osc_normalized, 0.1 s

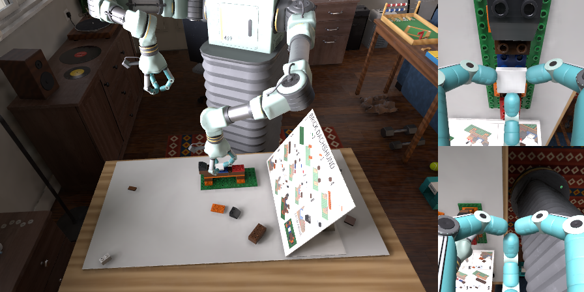R 419 -182 341, 0 0 -100, -100 1 0, 10, tips 0 -13 133, 11 7 133, -11 6 133. L 465 81 86, -3 5 -100, -49 -87 -3, 31, tips 0 26 133, 21 -13 132, -17 -8 131. Base. Camera 1120 458 906, -63 -36 -68, -45 89 -5

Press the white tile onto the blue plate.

[0.000, 0.000, 0.000, 0.000, 0.000, 0.000, 0.86, 0.000, 0.000, 0.000, 0.000, 0.000, 0.000, 0.000, 0.000, 0.000, -0.005, 0.003, -0.005, 0.000, 0.000, 0.000, 0.77, 0.000, 0.000, 0.000, 0.000, 0.000, 0.000, 0.000, 0.000, 0.000, 0.000, 0.000, 0.000]
